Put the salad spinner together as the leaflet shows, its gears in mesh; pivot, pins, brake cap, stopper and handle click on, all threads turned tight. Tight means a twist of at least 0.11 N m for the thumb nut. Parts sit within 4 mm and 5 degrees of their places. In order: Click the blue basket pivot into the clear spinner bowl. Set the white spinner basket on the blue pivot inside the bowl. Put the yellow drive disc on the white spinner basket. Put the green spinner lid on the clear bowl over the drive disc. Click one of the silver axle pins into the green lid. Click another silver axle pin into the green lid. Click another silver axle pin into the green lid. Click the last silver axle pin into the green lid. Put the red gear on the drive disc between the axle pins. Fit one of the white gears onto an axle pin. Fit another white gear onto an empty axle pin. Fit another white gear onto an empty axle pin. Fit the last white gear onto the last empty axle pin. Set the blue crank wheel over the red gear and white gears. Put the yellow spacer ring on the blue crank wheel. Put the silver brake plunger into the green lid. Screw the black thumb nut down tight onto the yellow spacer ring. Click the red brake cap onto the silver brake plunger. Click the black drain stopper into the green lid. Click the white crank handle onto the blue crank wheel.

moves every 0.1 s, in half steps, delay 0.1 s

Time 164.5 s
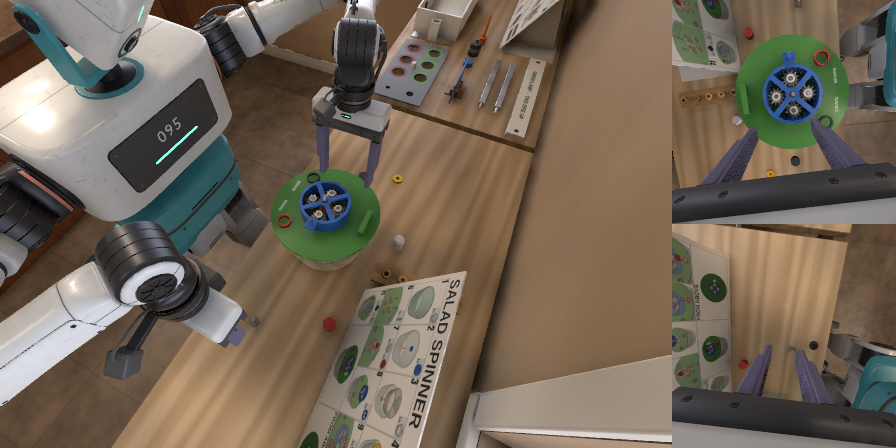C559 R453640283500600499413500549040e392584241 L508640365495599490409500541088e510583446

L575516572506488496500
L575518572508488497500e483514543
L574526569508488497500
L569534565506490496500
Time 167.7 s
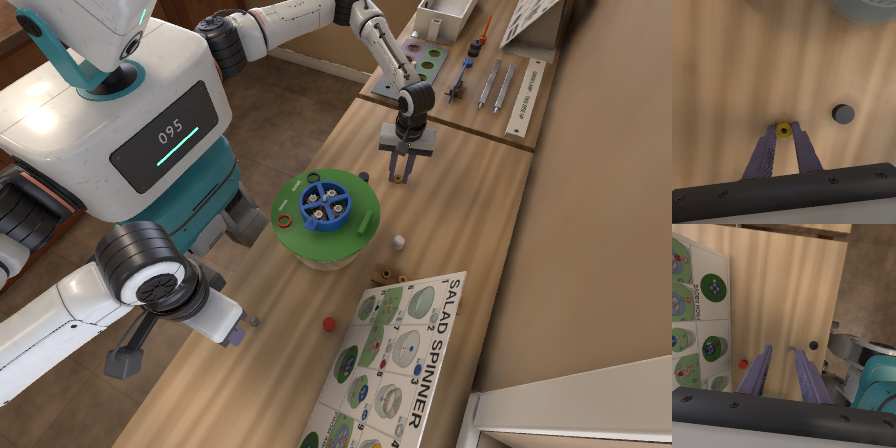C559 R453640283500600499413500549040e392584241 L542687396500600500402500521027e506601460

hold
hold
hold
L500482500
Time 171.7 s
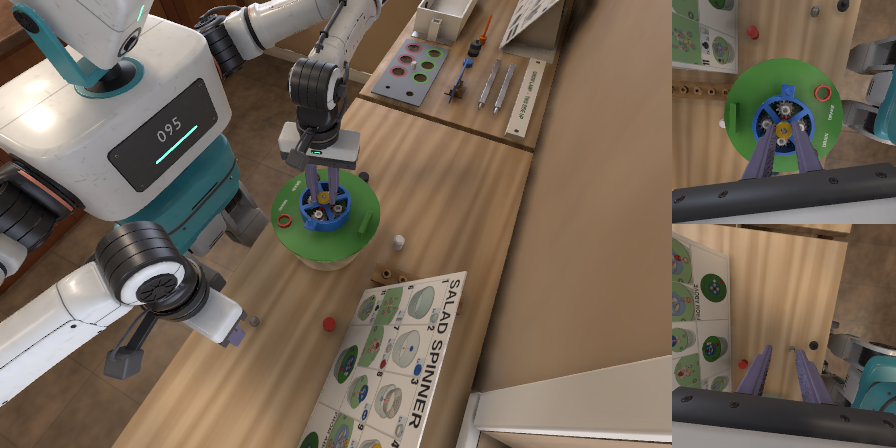C559 R453640283500600499413500549040e392584240 L492644350500600500402500521027e513576423

L500512500
hold
hold
R502502501 L502496501
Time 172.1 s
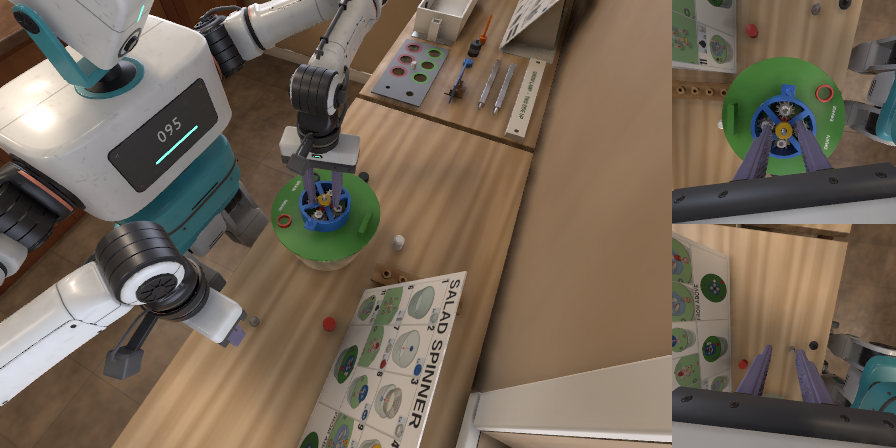C559 R453640283500600499413500549040e392584241 L492646350500600500402500521040e513577423

R508516506 L503480503
R513532515 L507464508500498500514
R516550527 L525458527500488500500
R517566536 L544460549500474500500
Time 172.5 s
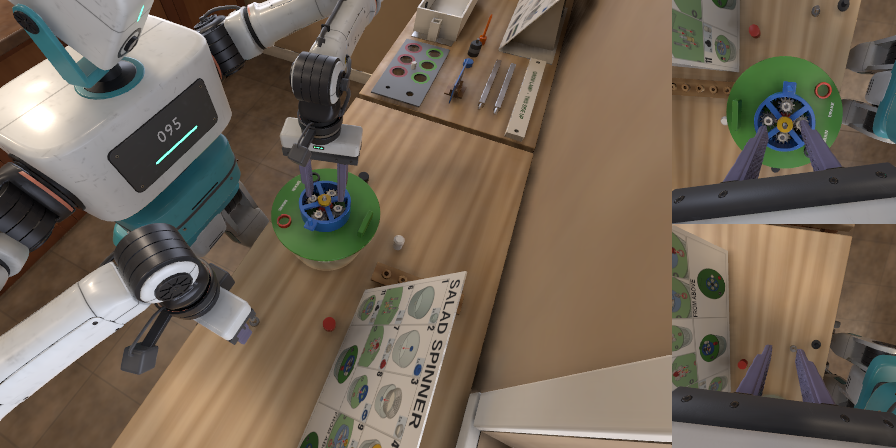C559 R455645285500600499413500549040e395585241 L494640352500600500402500519054e512575424

R504574544e527520503 L558472566500460500500e488500576
R490578546e521522503 L567482575500452500500e483506580
R482578540501500498500e517528501 L570490578500446500500e482516578
R481574531 L570494578502442501500e481518570
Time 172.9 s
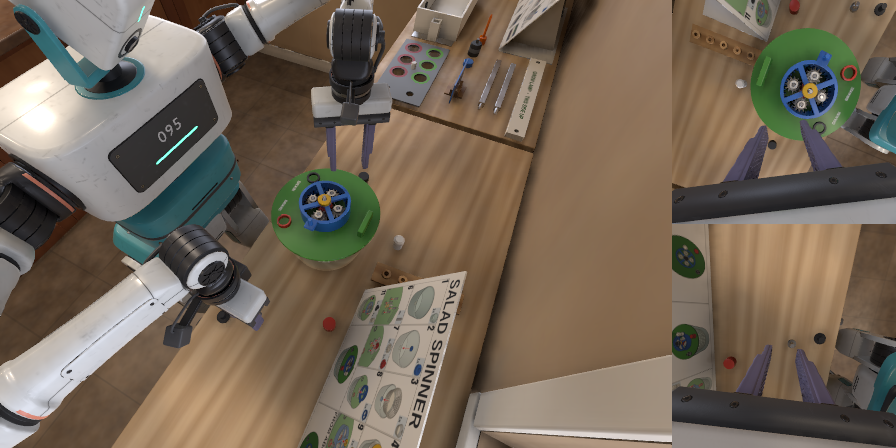C559 R455662295500600499413500549040e402589242 L507635367500600499401500487054e510576440

R486564520 L570498578503440499500e480520563
R491552511 L572502579503438499500e478520558
R495538506 L571502581501438498500
R499526502 L572502579501442498500
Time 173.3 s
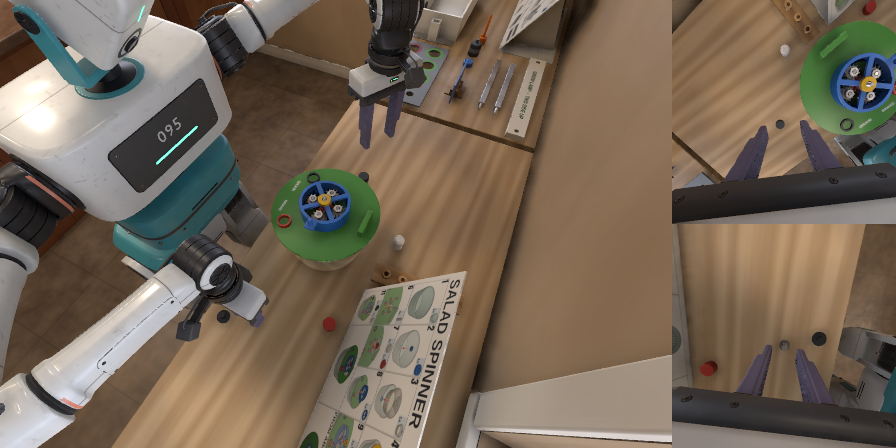C559 R452676299500600500413500549040e405597242 L525634387500600499421500438054e504582458

R500514500 L569506575502448501500
L563510570502454501500
L553514562501464498500
L542518548501476498500
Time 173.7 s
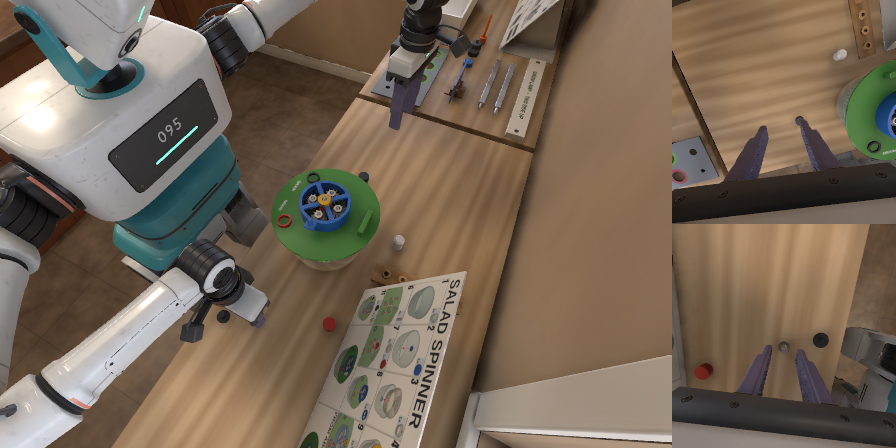C559 R452678299500600500413500549040e405598242 L538636401499600499445499416054e501586463

L528520530501486498500
L515520516501494498500
L506512507503498499500
L502504501
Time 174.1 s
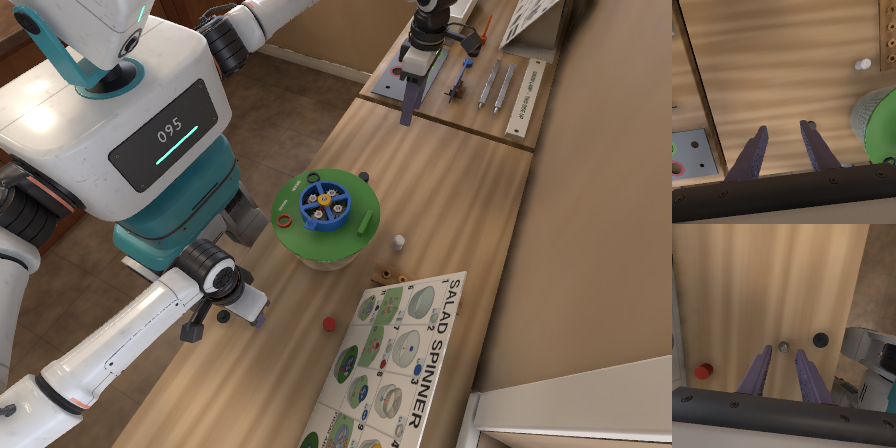C559 R452678299500600500413500549040e405598242 L543640407500600500454500411054e500589466

L499500497500500500500
hold
R500502500 L500500500
R501516498
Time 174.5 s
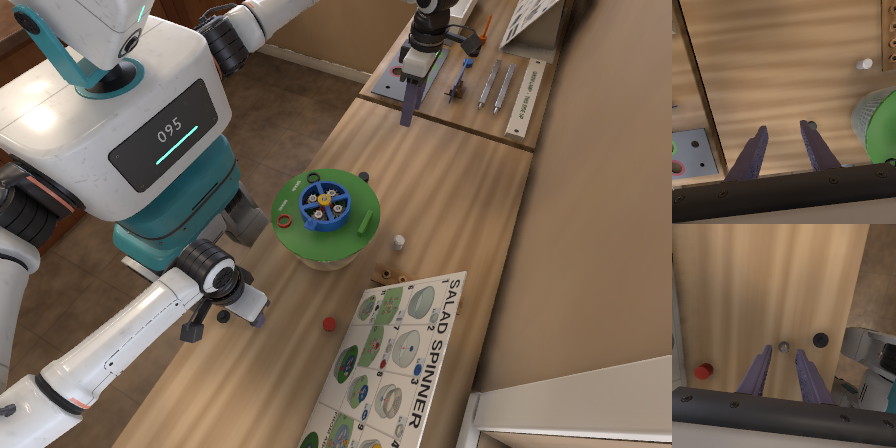C559 R452678299500600500413500549040e405598242 L543640407500600500454500411054e500589466

R501530498
R500532500
R499526502
R499514502
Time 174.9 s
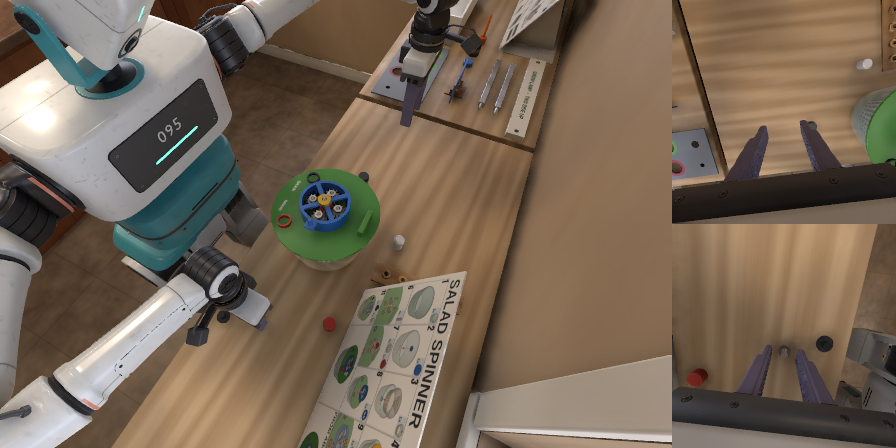C559 R452685299500600500413500549040e406601242 L543640407500600500454500411054e500589466

hold
hold
R500500500500500500460
hold
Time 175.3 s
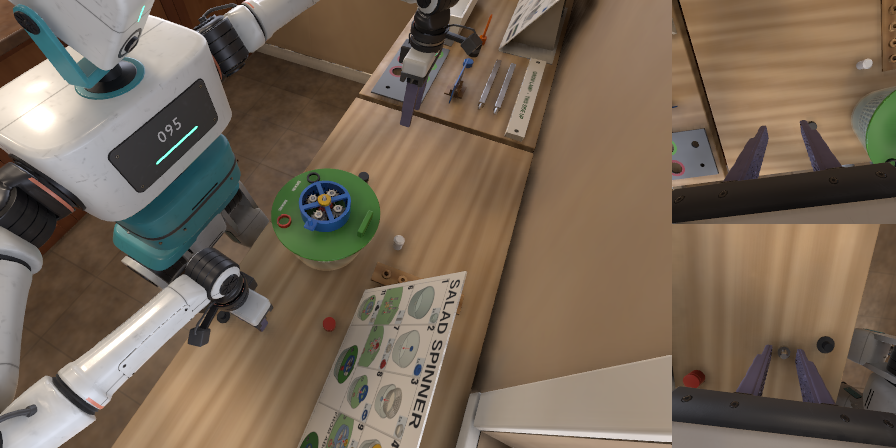C559 R452685299500600500413500549040e406601242 L543640407500600500454500411054e500589466

hold
hold
hold
hold
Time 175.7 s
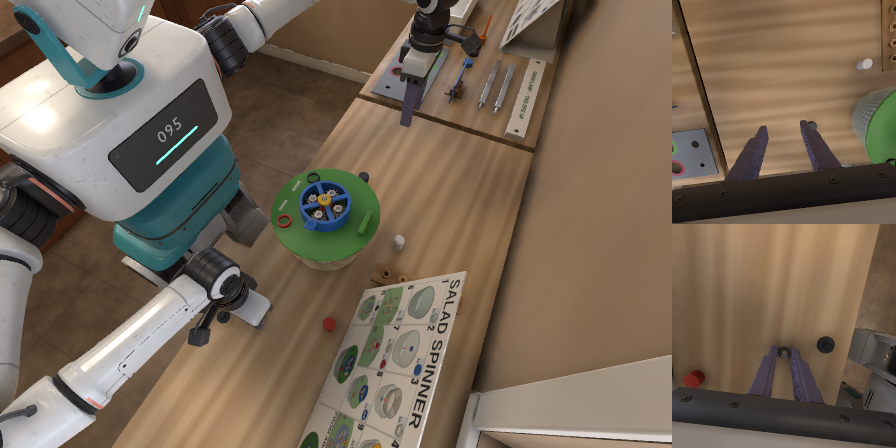C559 R452685299500600500413500549013e406601242 L543640407500600500454500411054e500589466

hold
hold
hold
hold
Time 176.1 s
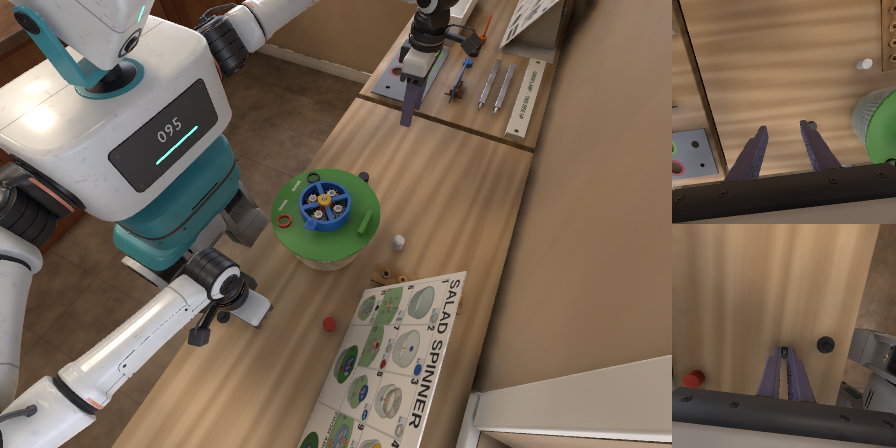C559 R452685299500600500413500549010e406601242 L543640407500600500454500411054e500589466

R500478500
R502454501
R505430509
R507412519e513450510
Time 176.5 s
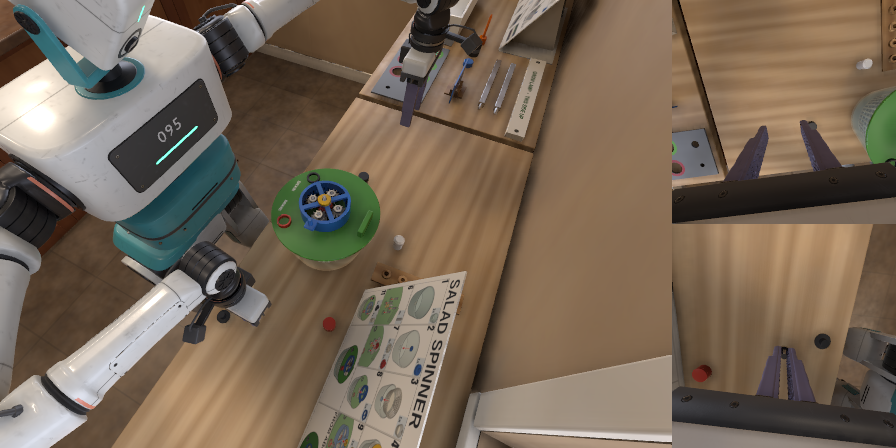C559 R452678299500600500413500549010e405599242 L543640407500600500454500411054e500589466

R513408534
R521412549
R527422565
R531434576
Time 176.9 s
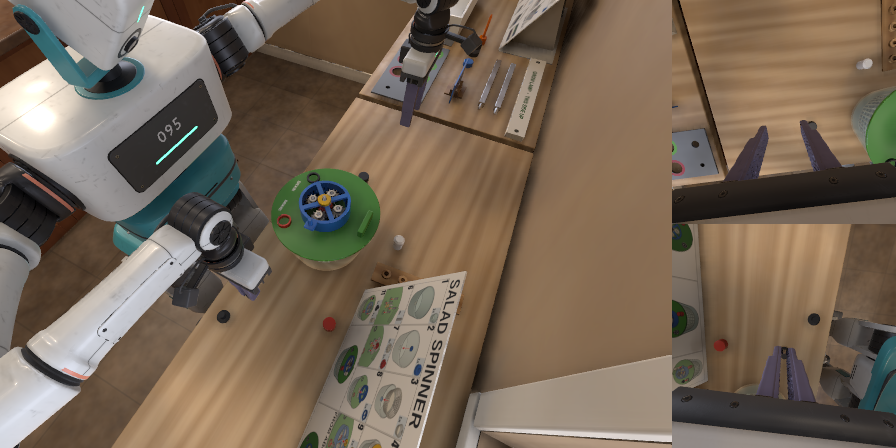C559 R457656310500600499413500549010e415586248 L543640407500600500454500411054e500589466

R534448584
R536458589e570462567
R537466592
R535472586
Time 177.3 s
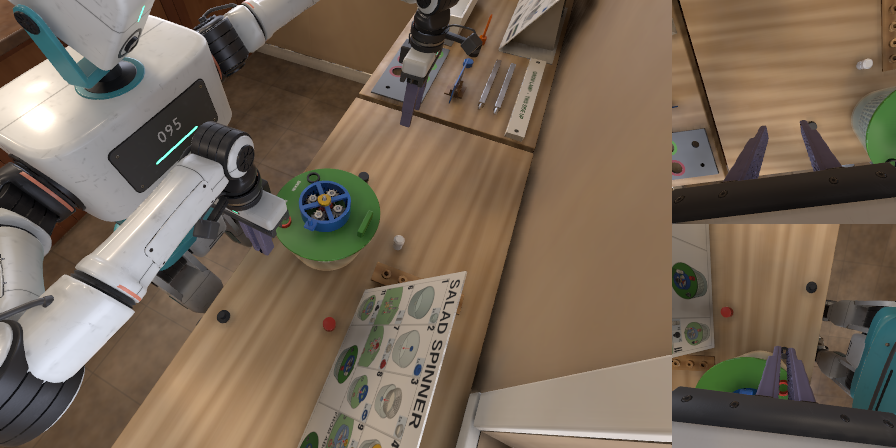C559 R464647327500600499413500549010e428579259 L543640407500600500454500411054e500589466

R530486573
R524498557
R515512535
R506520516
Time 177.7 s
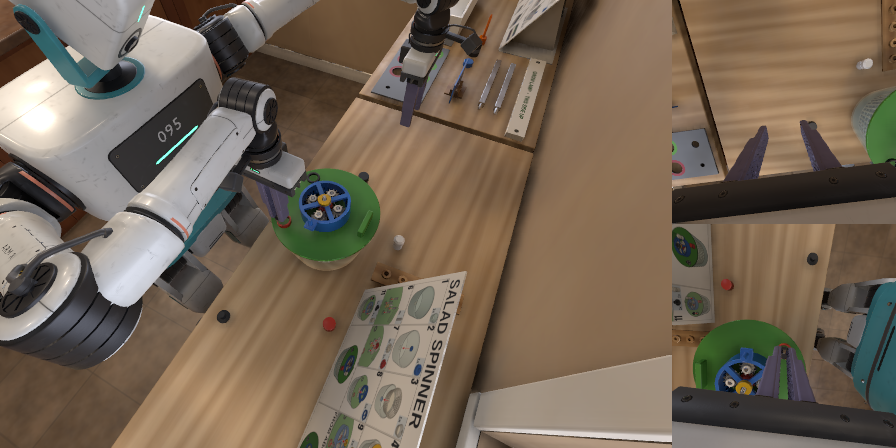C559 R470645343500600499413500549010e440576274 L543640407500600500454500411054e500589466

R501514503
hold
hold
hold
